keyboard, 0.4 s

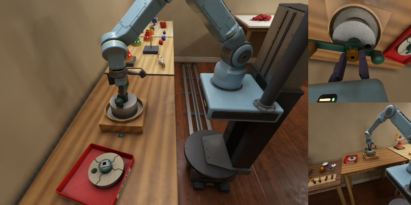R -140 394 540, -1 100 0, 34 1 -94, 31. Base. Camera 557, -1 64 77, 100 2 0

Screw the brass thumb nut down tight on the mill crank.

> a13 w2 e51 x6
